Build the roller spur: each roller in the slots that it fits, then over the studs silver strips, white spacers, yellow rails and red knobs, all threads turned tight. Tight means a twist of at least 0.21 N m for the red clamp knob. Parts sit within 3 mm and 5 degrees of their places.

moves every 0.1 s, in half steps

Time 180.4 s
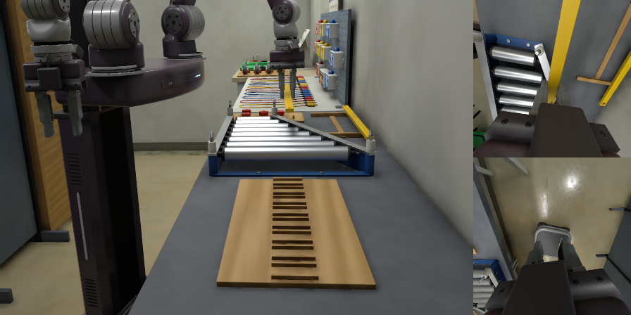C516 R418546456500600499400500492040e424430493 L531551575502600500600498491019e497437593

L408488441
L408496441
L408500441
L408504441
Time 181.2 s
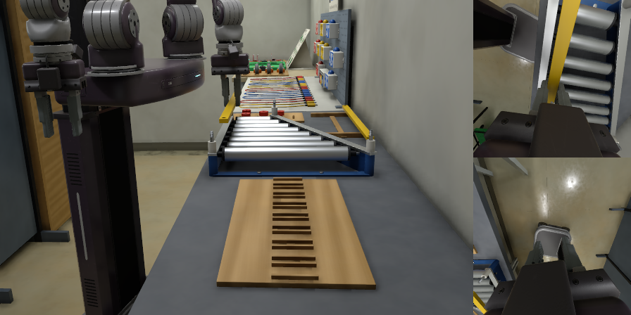C516 R418546456500600499400500492040e424430493 L492552551501600500600498491019e476434581

L432504458
L450502469
L468500479
L480500489
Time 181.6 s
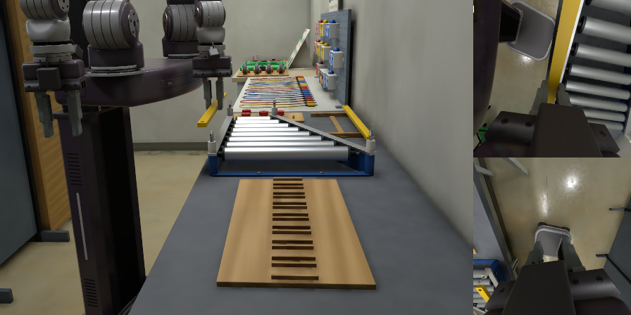C516 R418546456500600499400500492040e424430493 L482552545501600499600499491019e471434577

L489500493
hold
hold
hold
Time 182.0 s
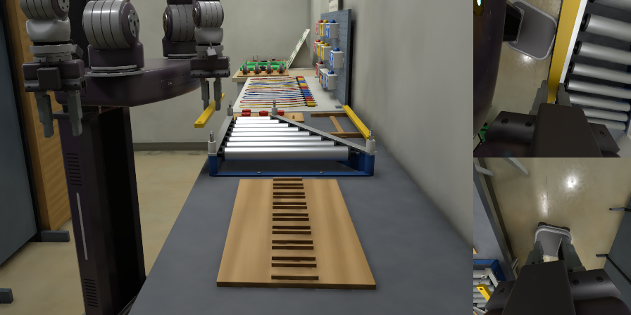C516 R418546456500600499400500492040e424430493 L481553544500600499600500491019e470435576

hold
hold
L501500502
hold
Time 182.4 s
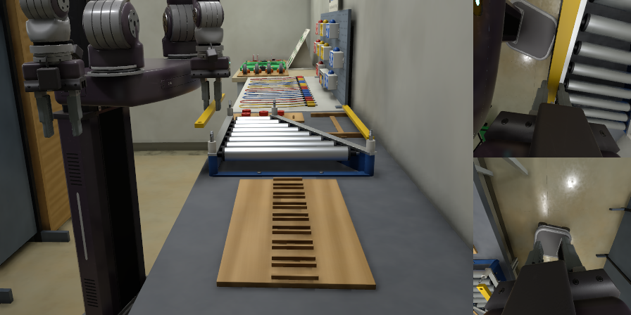C516 R418546456500600499400500492040e424430493 L481553544500600499600500491019e470435576

hold
hold
hold
hold
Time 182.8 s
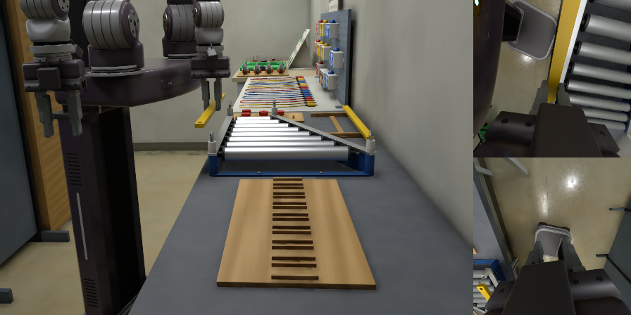C516 R418546456500600499400500492040e424430493 L481553544500600499600500491019e470435576

hold
L516498502
L531500502
L531506500
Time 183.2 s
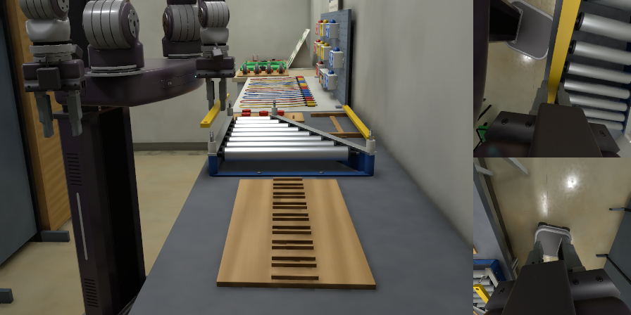C516 R418546456500600499400500492040e424430493 L485553544500600499600500491019e472435576

L522512502
L512514501
L504514501
L501508502
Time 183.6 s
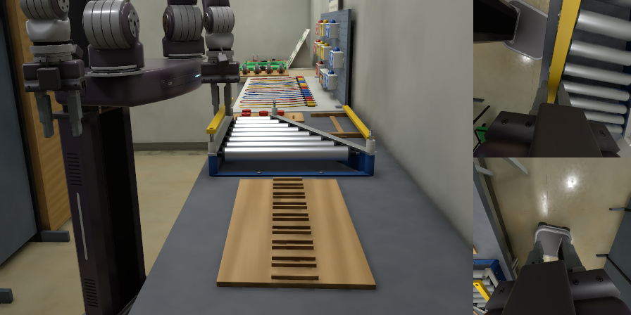C516 R418546456500600499400500492040e424430493 L488556543500600499600500491019e475437574

L501504502
hold
hold
L500498502
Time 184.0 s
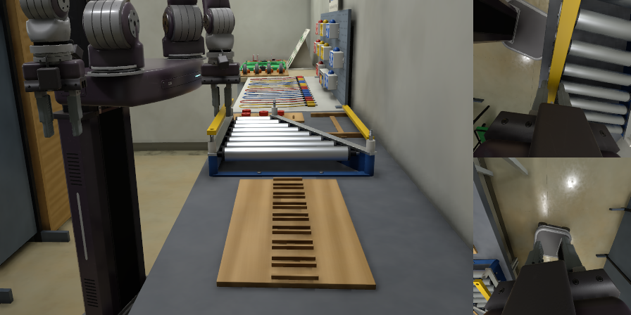C516 R418546456500600499400500492040e424430493 L488557544500600499600500491019e475438573

hold
hold
L500506502
L500514502
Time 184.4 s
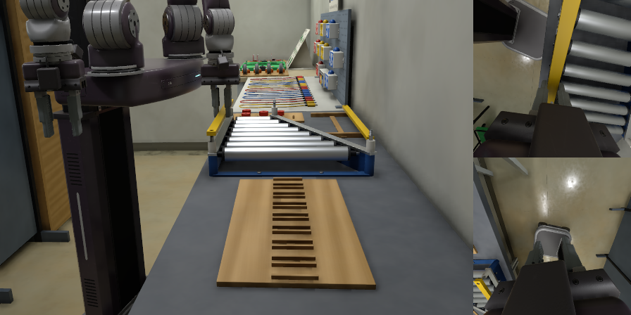C516 R418546456500600499400500492040e424430493 L488558544500600499600500491019e475438573

L500518502
L502516500
L501510502
L500504502
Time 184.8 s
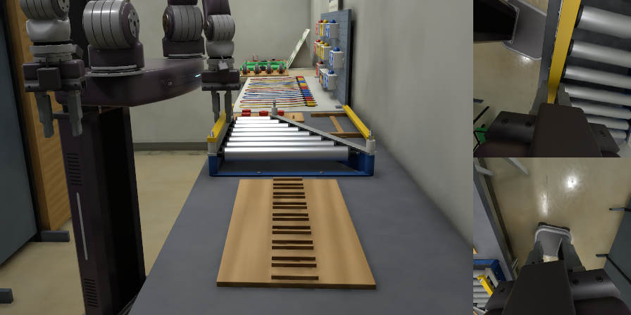C516 R418546456500600499400500492040e424430493 L488561543500600499600500491019e476440571

hold
hold
hold
L501500502500500500510
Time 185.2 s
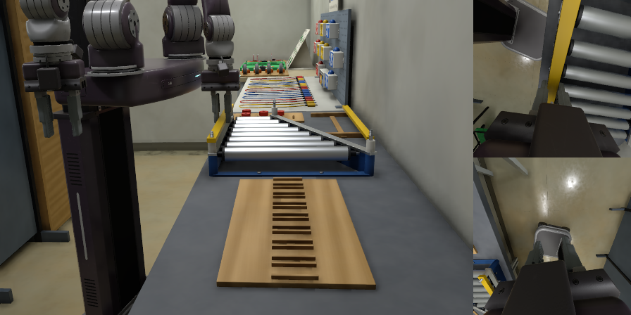C516 R418546456500600499400500492040e424430493 L488561544500600499600500491019e476440571

L501500502500500500507
L500500502
hold
L501490502
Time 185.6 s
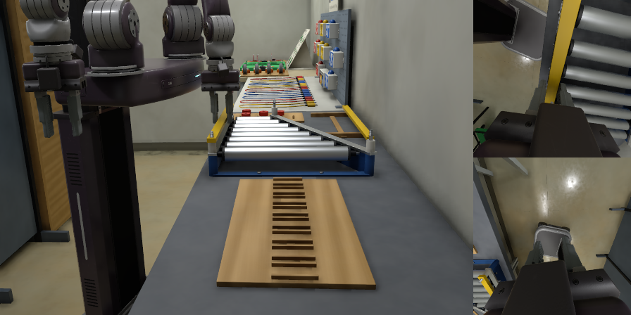C516 R418546456500600499400500492040e424430493 L488561544500600499600500491026e476441570

L507474506
L524468512500500500540
L550472523500500500540
L576486534500500500530
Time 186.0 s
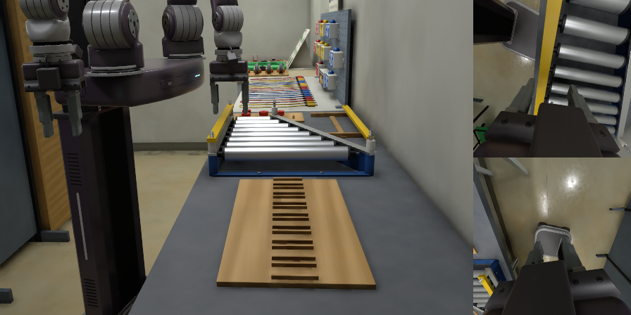C516 R418546456500600499400500492040e424430493 L495555547500600499600500491067e478437575

L593498540
L603506543
L605508541
L608508538
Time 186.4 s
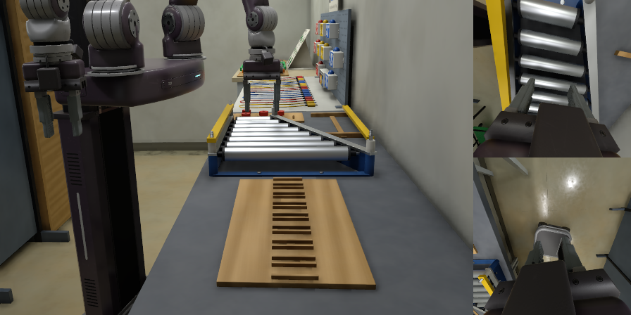C516 R418546456500600499400500492040e424430493 L517556555499600499600500491067e489439580

L608508538
L608508536
L609508534
L609506534
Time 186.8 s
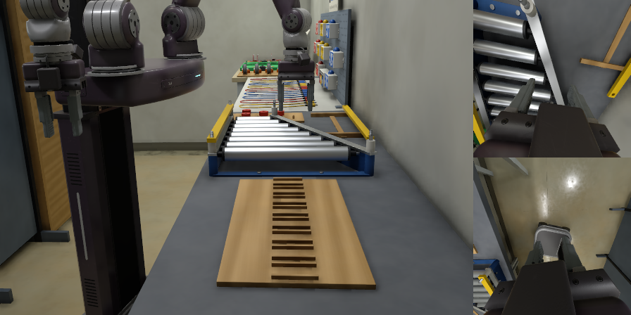C516 R418546456500600499400500492040e424430493 L540558562499600499600501491067e503445583

L607506535
L607508534
L609508534
L607508534
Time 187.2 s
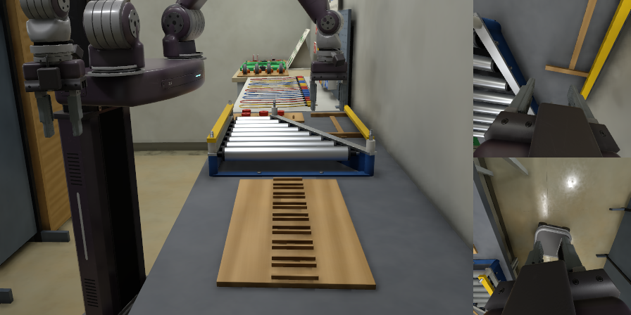C516 R418546456500600499400500492040e424430493 L563559569499600499600500491067e515453587

L601508532
L588508529
L570508524
L547508516
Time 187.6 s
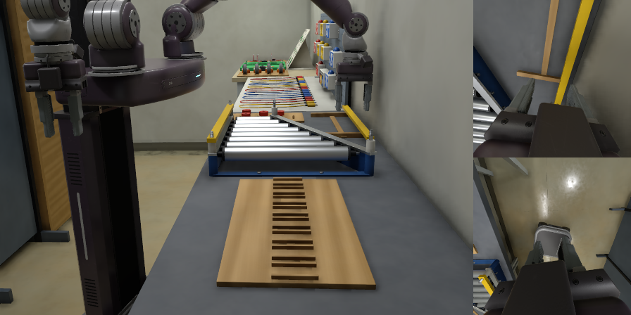C516 R418546456500600499400500492040e424430493 L581561574500600499600500491067e525464590

L527508509
L514508503
hold
L500502502
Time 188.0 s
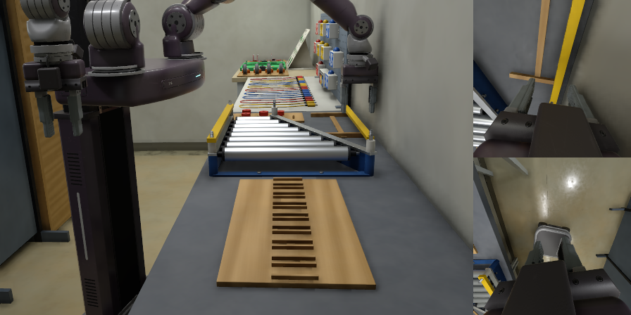C516 R418546456500600499400500492040e424430493 L583563574500600500600500491067e527468591

hold
hold
hold
hold
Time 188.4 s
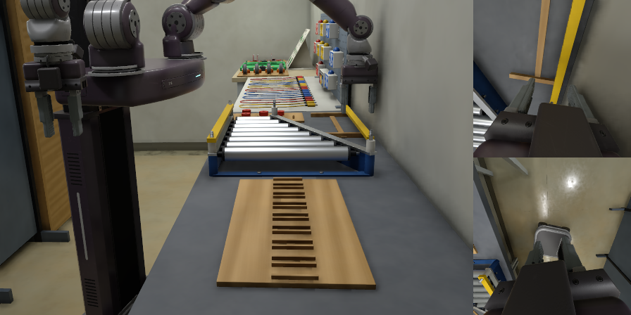C516 R418546456500600499400500492040e424430493 L583563575501600500600499491067e527468591

hold
L498496501
hold
L498498500
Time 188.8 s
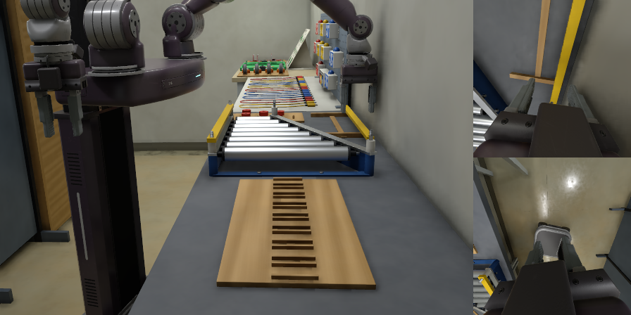C516 R418546456500600499400500492040e424430493 L583563575501600500600499491067e527467591

hold
hold
hold
hold
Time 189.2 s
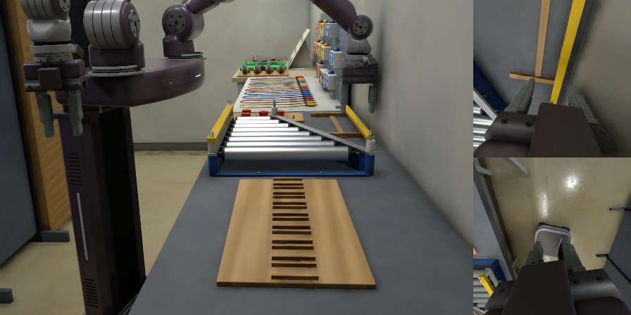C516 R418546456500600499400500492040e424430493 L583563574501600500600499491067e527468591

hold
L494502517
L490504532
L487506550
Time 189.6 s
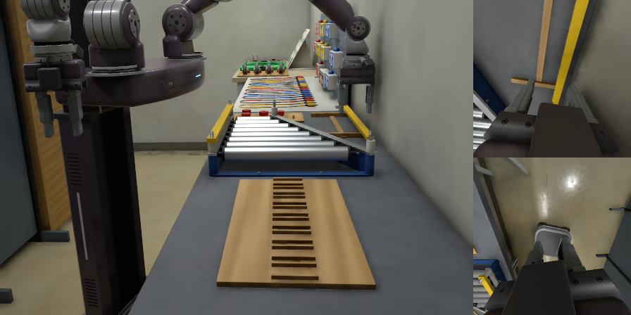C516 R418546456500600499400500492040e424430493 L582564579501600499600499491067e527467592

L486510563
L490514580
L498516590
L512520590
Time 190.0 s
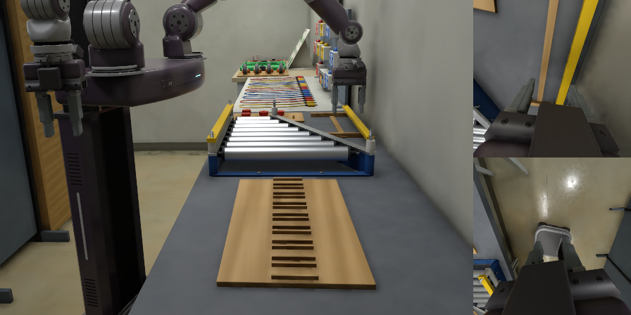C516 R418546456500600499400500492040e424430493 L581567596501600499600499491067e527465601

L523522580
L522530557
L516536535
L506532516
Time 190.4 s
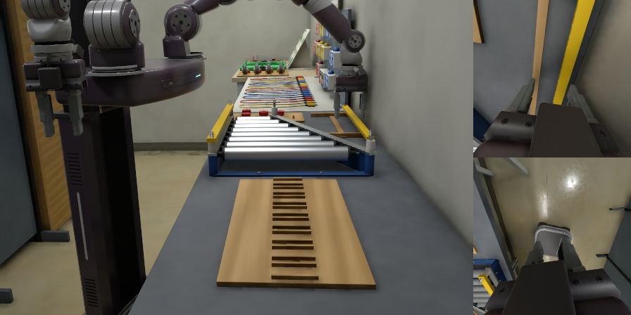C516 R418546456500600499400500492040e424430493 L586574607500600499600500491067e531473608

L500522506
L498512501
hold
L498500500
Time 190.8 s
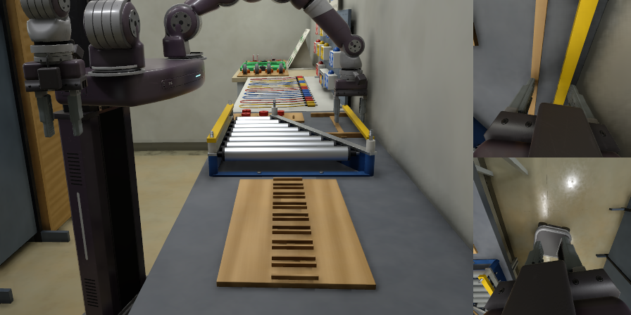C516 R418546456500600499400500492040e424430493 L586577607501600500600499491067e532475609

hold
hold
hold
L498498501500500500460
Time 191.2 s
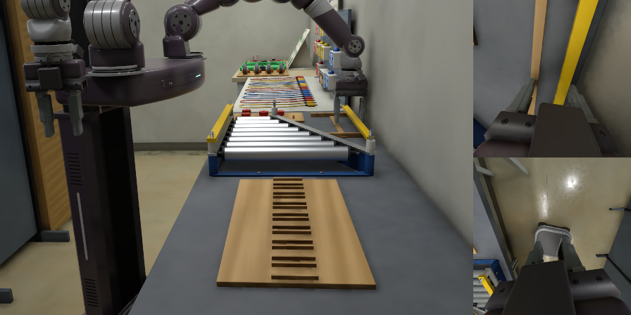C516 R418546456500600499400500492040e424430493 L586577607501600500600499491065e532475609

L498498501500500500460
L498498500500500500460
L500498500500500500473
hold
